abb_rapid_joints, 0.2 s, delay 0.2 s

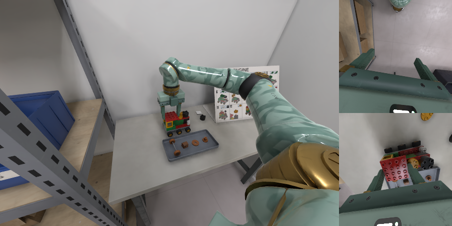R joints 112 64 -89 102 -126 118 21, 523 -354 102, 0 0 -100, -39 -92 0, 63. L joints 75 140 -54 139 147 -99 94, 224 464 151, 0 -1 -100, -86 50 0, 110. Torso joints 182. Base. Head -42 36. Camera 203 -57 429, 60 -54 -59, -67 -74 0
T_ROB_R: MoveAbsJ [112.4,64.0,-88.7,102.0,-125.9,118.3,21.4], vmax, fine, tool0;
T_ROB_R: g_MoveTo 62.7;
T_ROB_L: MoveAbsJ [75.2,139.7,-54.0,138.7,146.8,-98.8,94.5], vmax, fine, tool0;
T_ROB_L: g_MoveTo 110.0;
Set_torso [181.7];
Set_base [0.0,0.0,0.0];
Set_head [-42.0,35.9];

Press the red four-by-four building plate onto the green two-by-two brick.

T_ROB_R: MoveAbsJ [112.8,64.1,-89.0,102.1,-125.9,119.2,21.0], vmax, fine, tool0;
T_ROB_R: g_MoveTo 72.7;
T_ROB_L: MoveAbsJ [75.2,139.9,-53.7,138.6,147.2,-98.9,94.4], vmax, fine, tool0;
Set_torso [180.7];
